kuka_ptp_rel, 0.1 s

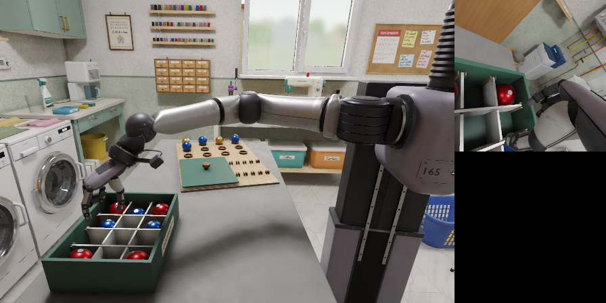R joints 88 115 86 70 -84 -45 -6, 254 -712 999, 3 -4 -100, 77 -64 5, 34, tips 13 7 104, 13 70 106, 5 36 61, -8 34 54. Torso joints 823. Base. Camera 675 -364 1315, -93 -16 -34, -18 98 2

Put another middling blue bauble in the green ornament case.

PTP_REL {A1 -0.60, A2 3.19, A3 -0.29, A4 2.88, A5 -0.24, A6 0.18, A7 0.91}
GRIP(30.5)
SET_thumb({thumb_x 0.1, thumb_y -1.9, thumb_z 0.0})
SET_index({index_x 0.3, index_y 1.2, index_z 0.0})
SET_middle({middle_x 0.0, middle_y 0.0, middle_z 2.0})
SET_ring({ring_x -0.2, ring_y 0.0, ring_z 1.2})
